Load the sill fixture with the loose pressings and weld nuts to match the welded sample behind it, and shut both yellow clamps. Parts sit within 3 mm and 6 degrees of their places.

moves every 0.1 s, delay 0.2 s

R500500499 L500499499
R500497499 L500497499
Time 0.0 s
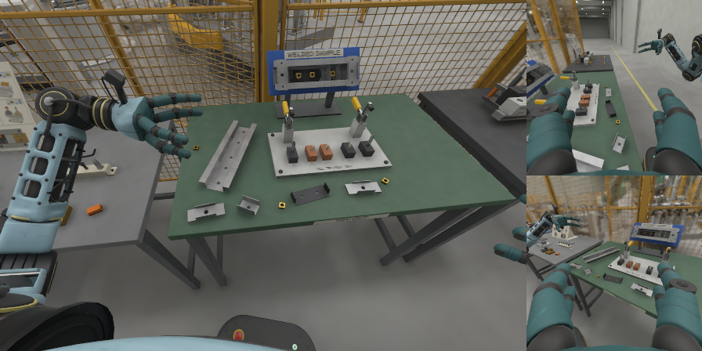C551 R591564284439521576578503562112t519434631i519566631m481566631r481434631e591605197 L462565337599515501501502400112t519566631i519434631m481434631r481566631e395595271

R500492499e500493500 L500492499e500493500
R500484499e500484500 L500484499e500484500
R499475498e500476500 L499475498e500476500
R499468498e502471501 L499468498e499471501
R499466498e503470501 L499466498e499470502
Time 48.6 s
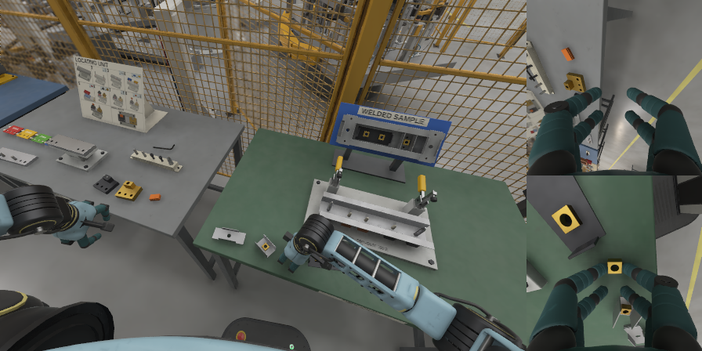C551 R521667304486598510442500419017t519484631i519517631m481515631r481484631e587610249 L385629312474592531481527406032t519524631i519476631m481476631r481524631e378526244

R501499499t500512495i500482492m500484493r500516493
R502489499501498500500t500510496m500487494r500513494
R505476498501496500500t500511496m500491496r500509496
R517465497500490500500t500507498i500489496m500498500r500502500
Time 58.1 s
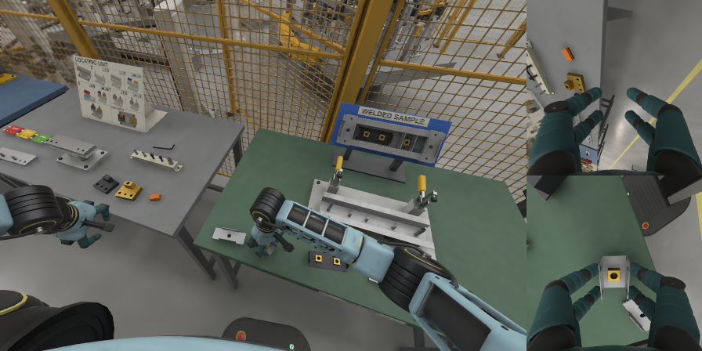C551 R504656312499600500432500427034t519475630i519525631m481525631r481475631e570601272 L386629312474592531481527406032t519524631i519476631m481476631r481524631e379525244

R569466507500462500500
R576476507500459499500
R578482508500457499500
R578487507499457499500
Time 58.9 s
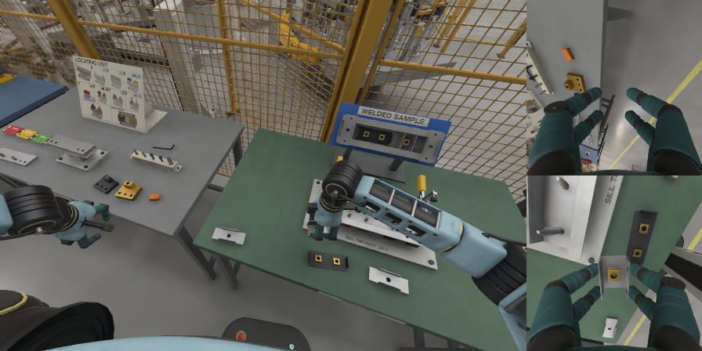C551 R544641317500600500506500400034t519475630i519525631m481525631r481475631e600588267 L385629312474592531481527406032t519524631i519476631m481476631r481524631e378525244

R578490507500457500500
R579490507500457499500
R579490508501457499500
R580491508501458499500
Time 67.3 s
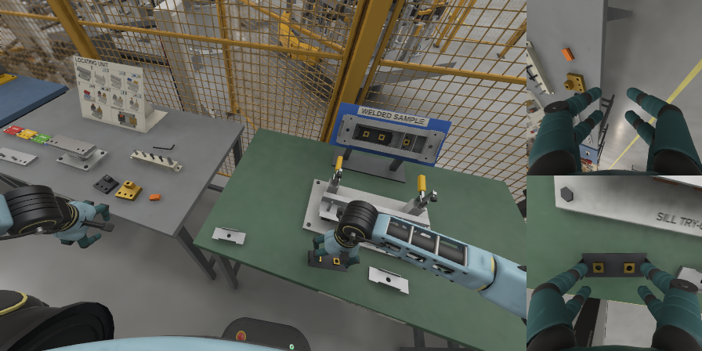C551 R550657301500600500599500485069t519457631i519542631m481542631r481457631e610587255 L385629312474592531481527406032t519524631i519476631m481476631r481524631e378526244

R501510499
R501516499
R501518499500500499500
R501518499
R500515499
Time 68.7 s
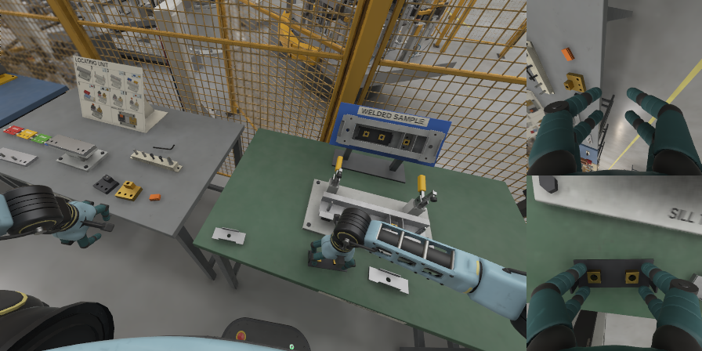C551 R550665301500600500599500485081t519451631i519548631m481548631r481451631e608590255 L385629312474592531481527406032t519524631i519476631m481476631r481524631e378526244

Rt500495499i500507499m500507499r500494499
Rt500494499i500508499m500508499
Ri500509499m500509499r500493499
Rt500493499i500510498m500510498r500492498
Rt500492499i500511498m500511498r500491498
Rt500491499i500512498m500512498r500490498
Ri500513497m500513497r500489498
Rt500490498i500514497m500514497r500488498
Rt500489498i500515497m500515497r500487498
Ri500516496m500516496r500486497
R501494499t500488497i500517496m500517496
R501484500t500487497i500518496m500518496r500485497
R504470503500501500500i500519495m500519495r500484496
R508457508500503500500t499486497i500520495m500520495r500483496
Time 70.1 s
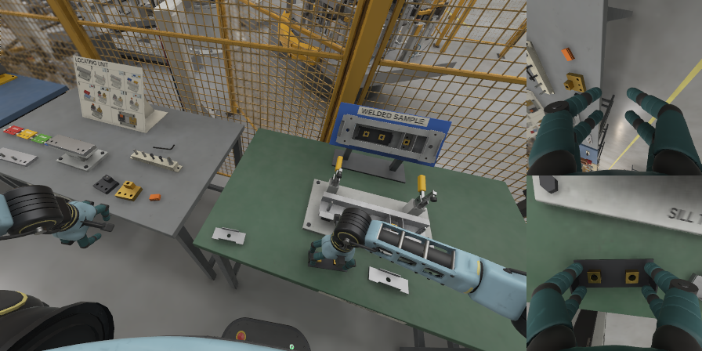C551 R550664301500600500599500485082t519450632i519548632m481548632r481451632e608589255 L385629312474592531481527406032t519524631i519476631m481476631r481524631e378526244

R516452516500505500500t499485496i500521494m500521494r500482495
R525451526500506500500i500522494m500522494
R533456535500506500500t499484496i500523494m500523494r500481495
R540463542500507500500t499483495i500524493m500524493r500480494
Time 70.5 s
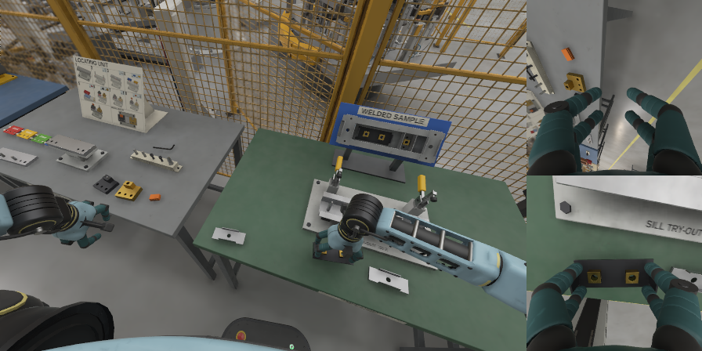C551 R554650306500600500598500481082t519450632i519549632m481549632r481451632e611584256 L385629312474592531481527406032t519524631i519476631m481476631r481524631e378526244

R543471546500507500500i500525493r500479494
R546477548500508500500t499482494i500525492m500525492r500478493
R545485547500507500500t499481494i500526491m500526491r500477493
R542494544501506500500t499480494i500527491m500527491r500476493
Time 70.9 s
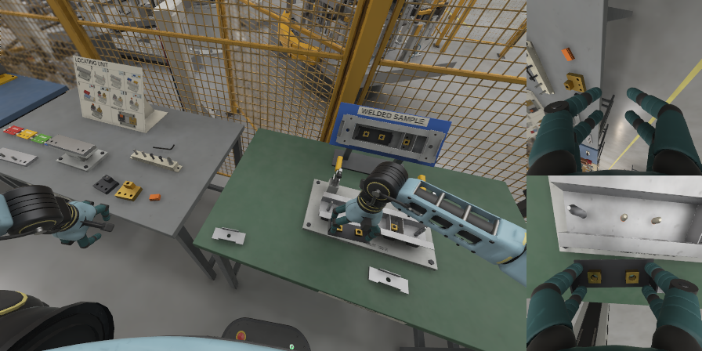C551 R567640320500600499596500474082t519450632i519549632m481549632r481451632e612579258 L385629312474592531481527406032t519524631i519476631m481476631r481524631e378525244

R533506534501505500500i500528491m500528491
R521515521t499479494i500529490m500529490r500475492
R511517510i500530490m500530490r500474492
R504512503501501499500t499478494i500531490r500473492
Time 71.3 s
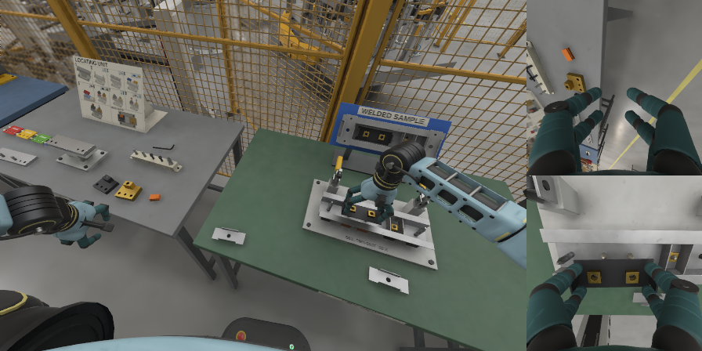C551 R578640331499600499595500468082t519450631i519549632m481549632r481451632e611578262 L385629312474592531481527406032t519524631i519476631m481476631r481524631e378525244

R501506500t500477494i500532489m500531489r500472491
Rt500476493m500532488
Ri500534488m500533488r500471490
Rt499475492i500534487m500534487r500470489
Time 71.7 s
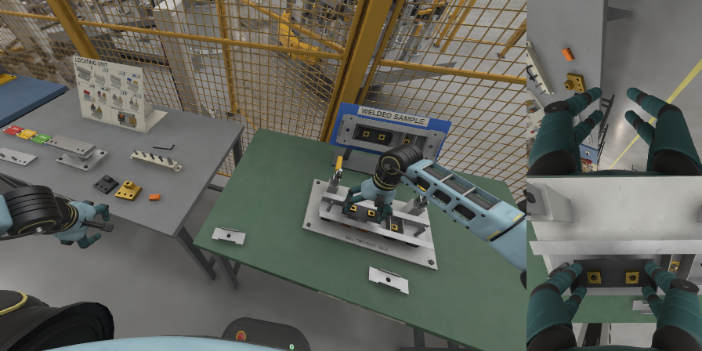C551 R579644333500600500594500467082t519450632i519549632m481549632r481451632e609579263 L385629312474592531481527406032t519524631i519476631m481476631r481524631e378525244

Ri500535487m500535487
Rt499474492i500536486m500536486r500469489
Ri500537486m500537486r500468489
Rt500473491i500538485m500538485r500467488
Rt500472491
Ri500539484m500539484r500466487
Rt499471490i500540483m500540483r500465486
R501500499i500541483m500541483r500464486
R501501499t499470490i500542482m500542482
R501504498t500469489i500543481m500542481r500463485
R500506498m500543481r500462485
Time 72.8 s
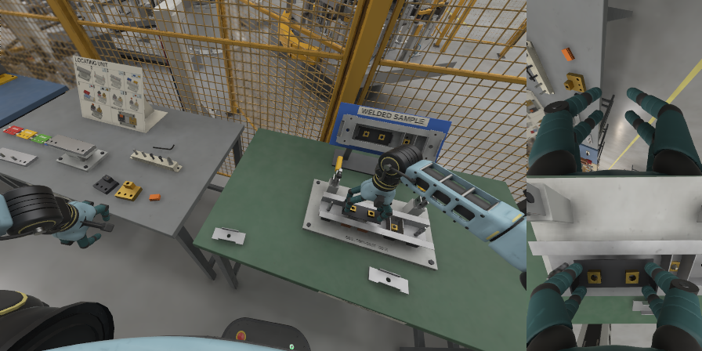C551 R579644333500600500594500467082t519450632i519549632m481549632r481451632e609579263 L385629312474592531481527406032t519524631i519476631m481476631r481524631e378525244

R500509498t500468488i500543480m500544480r500461484
R500512499t499467488i500544480m500545479r500460483
R501514499500501500500i500544479m500545478
R501516499t499466487i500545479r500459482
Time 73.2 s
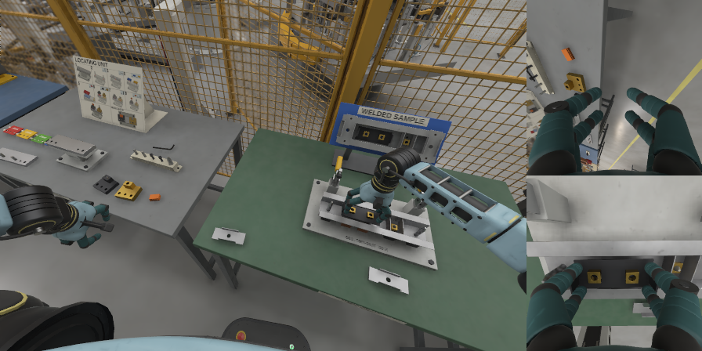C551 R579647333500600500594500467083t519450632i519549632m481549632r481451632e609580263 L385629312474592531481527406032t519524631i519476631m481476631r481524631e378525244

R500514499i500545478
R500512499500500500500r500458481
R500508499t500465486r500457480
hold
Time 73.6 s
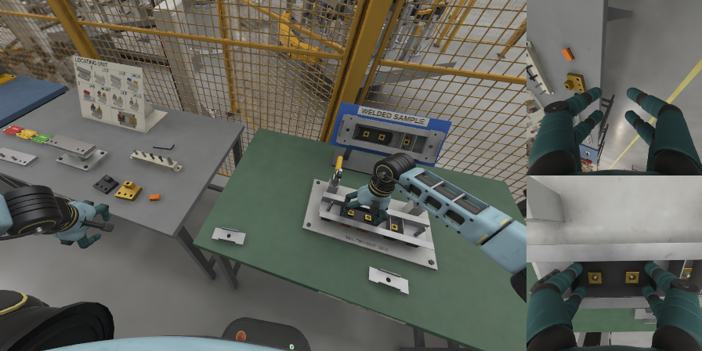C551 R580652333500600500594500466082t519450632i519549632m481549632r481451632e608581263 L385629312474592531481527406032t519524631i519476631m481476631r481524631e378525244

Rr500456480
Rr500456479
hold
Rr500456478
hold
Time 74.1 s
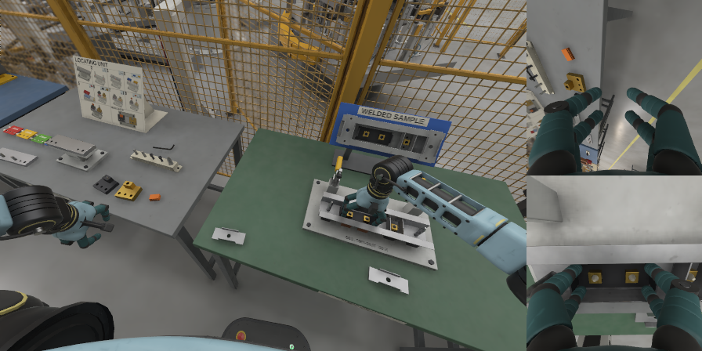C551 R580653333500600499594500466082t519449632i519548632m481548632r481450632e607582263 L385629312474592531481527406032t519524631i519476631m481476631r481524631e378525244

hold
R500498499t500494498i500509497m500509497r500491497
R500497499t500501499i500501499m500501499r500500499
Rt500503500i500498500m500498500r500503500
Rt500505500r500504500
Rt500507501i500489501m500489501r500510501
Rt500517499i500472497m500472497r500527498
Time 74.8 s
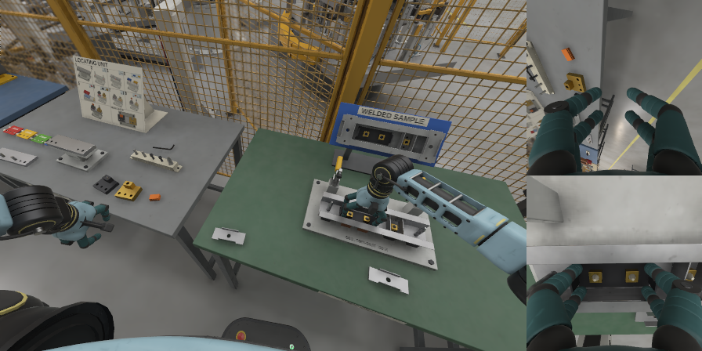C551 R579653333500600500594500466080t519451631i519547631m481547631r481451631e607582263 L385629312474592531481527406032t519524631i519476631m481476631r481524631e378525244

Rt500501500i500499500m500499500r500501500
Ri500507500m500507500
hold
hold
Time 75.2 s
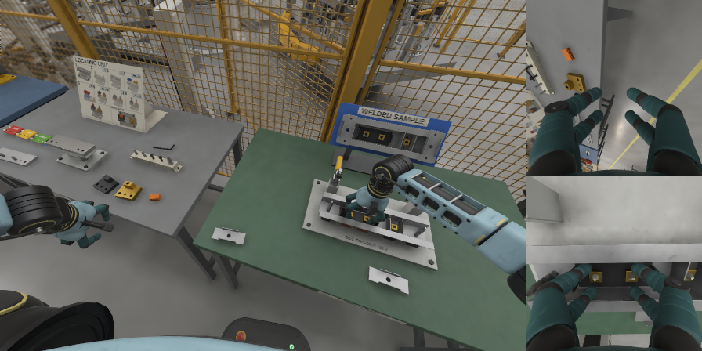C551 R580653333500600500594500466056t519461631i519533631m481533631r481465631e607582263 L385629312474592531481527406032t519524631i519476631m481476631r481524631e378525244

R500486499500498500500t500504500i500496500m500496500r500504500
R496474498501494500500t500508500i500492500m500493500r500504500
R483462497504488501500t500505500i500491500m500491500
R466461494508481501500t500505500i500496500m500496500r500504500
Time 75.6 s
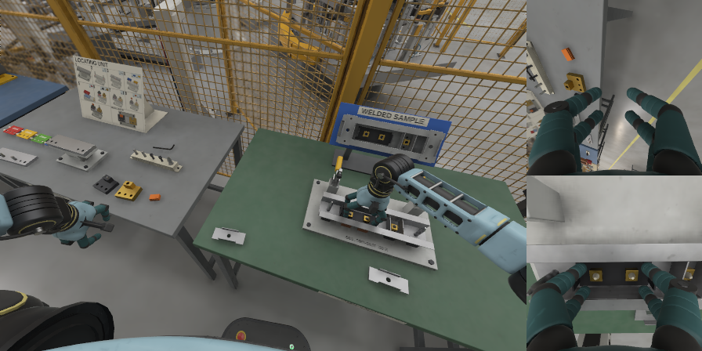C551 R579651333500600500595500467069t519457631i519543632m481543632r481458631e607582263 L385629312474592531481527406032t519524631i519476631m481476631r481524631e378525244

R447470492512475500500t500504500i500497500m500497500r500505500
R434483490515471500500
R426497489517469500500i500494499m500494499r500504500
R423507489517468500500t500508499i500487498m500486498r500512499
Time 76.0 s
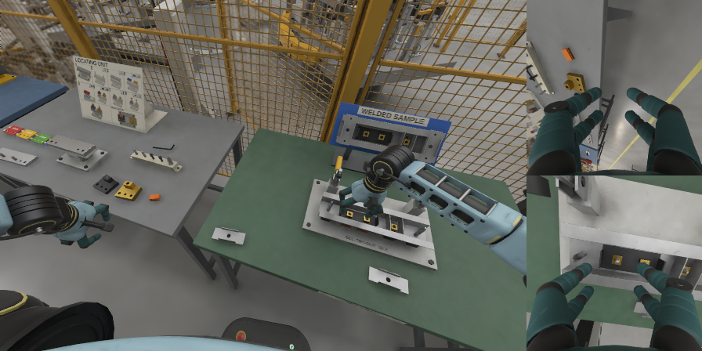C551 R568640332500600509599502487056t519464631i519536632m481537632r481462631e610579263 L385629312474592531481527406032t519524631i519476631m481476631r481524631e378525244

R423512489516467499500t500500499i500500499m500500499r500501500
R422514489514466499500t500499500i500503500m500503500
R422515489511465498500
R423516489508464498500
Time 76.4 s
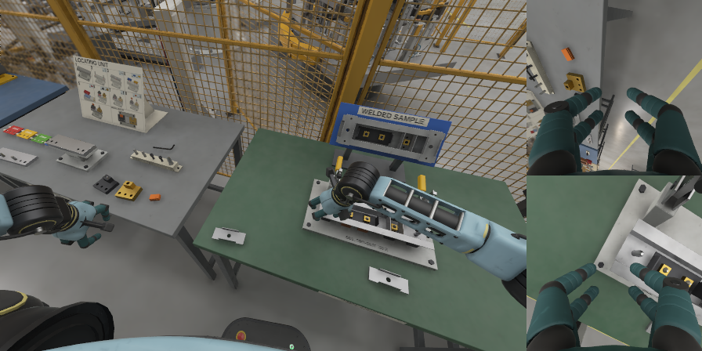C551 R541642329494596527596498527048t519467631i519531631m481531631r481468631e604584266 L385629312474592531481527406032t519524631i519476631m481476631r481524631e378525244

R423516490503463498500
R424516490500463498500i500501500
R423516491496463498500
R424516491494464497500
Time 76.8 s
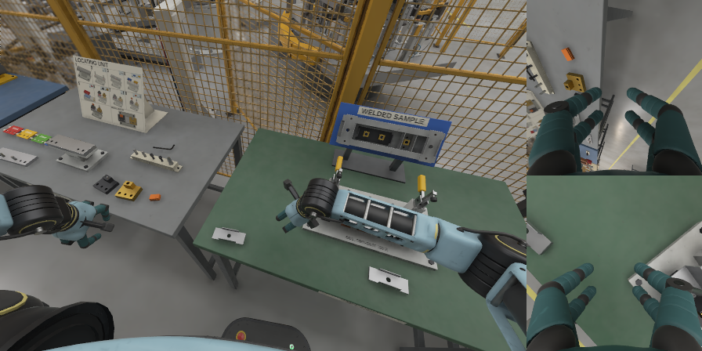C551 R520647327486595529581494558053t519465631i519534631m481535631r481465631e595587272 L385629312474592531481527406032t519524631i519476631m481476631r481524631e378526244

R423515491492464498500
R424515491492465498500
R427514492494468499500
R433513492496472500500
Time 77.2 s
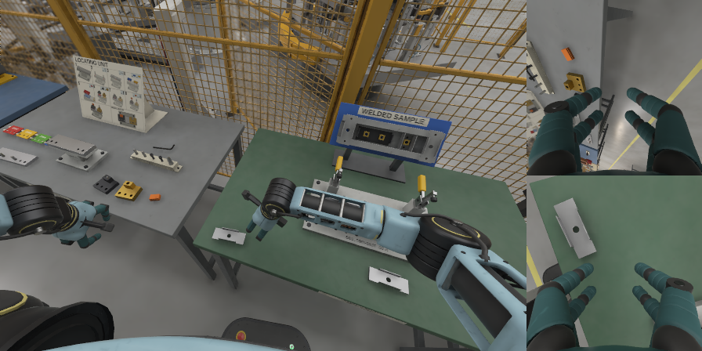C551 R492653324480597514548498588054t519465631i519535631m481535631r481465631e571588283 L385629312474592531481527406032t519524631i519476631m481476631r481524631e378525244

R447513493498479500500
R462513495500486501500
R479510497
R490506498501497501500
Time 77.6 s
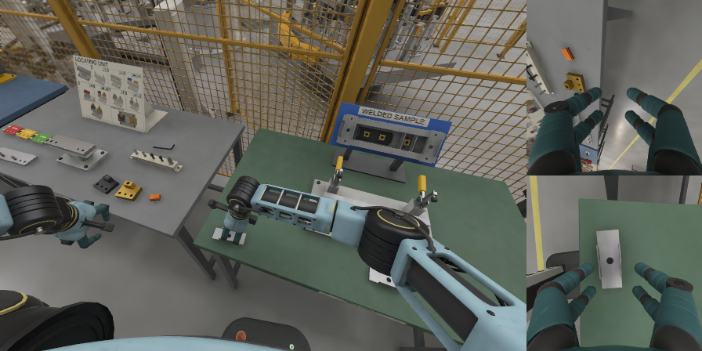C551 R474658322479598504523501597054t519465631i519535631m481535631r481465631e552588284 L386629312474592531481527406032t519524631i519476631m481476631r481524631e379525244

hold
hold
hold
R501500499
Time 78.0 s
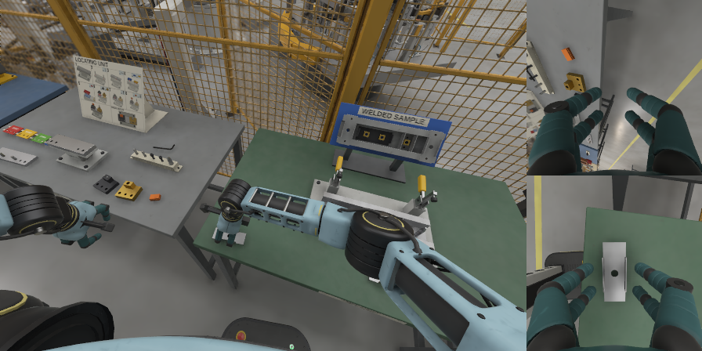C551 R471659321478597504521500598054t519465631i519535631m481535631r481465631e549588284 L386629312474592531481527406032t519524631i519476631m481476631r481524631e379525244

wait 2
R501507499
R501514499
R501519499
R500519499
R500514499
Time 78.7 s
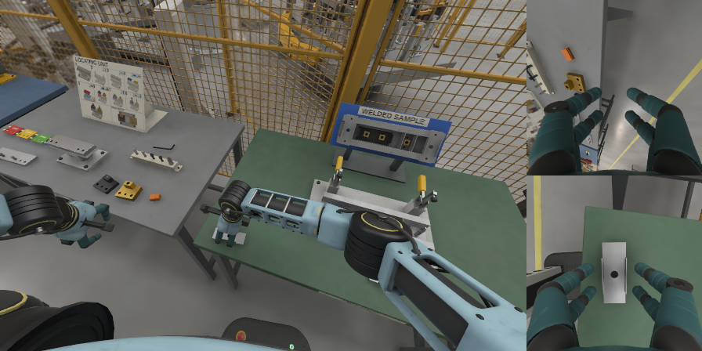C551 R471662322478597504521500598054t519465631i519535631m481535631r481465631e548589283 L386629312474592531481527406032t519524631i519476631m481476631r481524631e379525244

R501507499
hold
hold
hold
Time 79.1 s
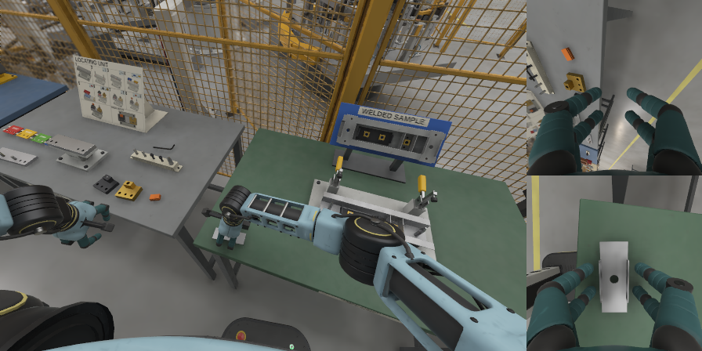C551 R471666322478597504521500598054t519465631i519535631m481535631r481465631e546590282 L386629312474592531481527406032t519524631i519476631m481476631r481524631e379525244

Rt500511500i500489500m500489500r500511500
Rt500507499i500489499m500489499r500511498
Rt500504500i500496500m500496500r500504500
Rt500504500i500495500m500495500r500505500
Rt500511498i500484496m500484496r500516496
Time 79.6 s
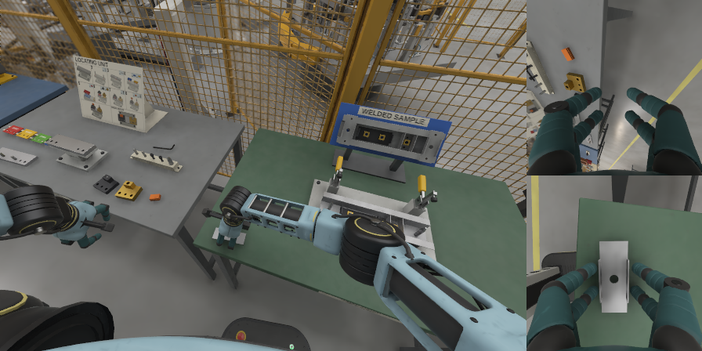C551 R471666322478597504521500598039t519472631i519527631m481527631r481473631e546590282 L386629312474592531481527406032t519524631i519476631m481476631r481524631e379525244

Rt500522493i500469488m500468488r500532488
Rt500527489i500462481m500461480r500539480
Rt500522492i500467485m500466485r500534485
R502493499500501500500t500518494i500471488m500471488r500529488
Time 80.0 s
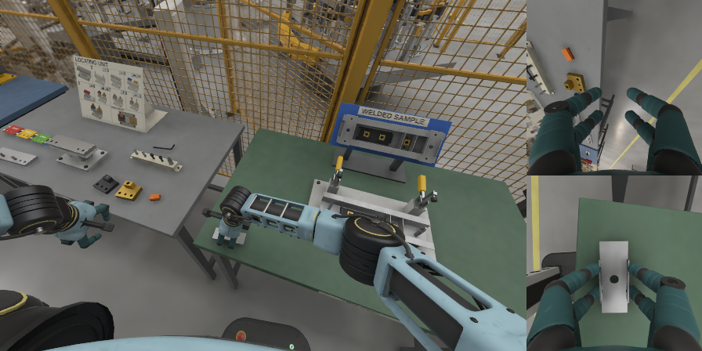C551 R471667322478597504521500598034t519475631i519525631m481525631r481475631e546590282 L386629312474592531481527406032t519524631i519476631m481476631r481524631e379525244

R505483499501503500500t500516495i500474490m500473490r500526490
R516475502502509501500t500515495i500476491m500475491r500524491
R533473505505518502500t500514496i500477492m500477492r500523492
R550475509508526503500i500478492r500522492e560501501
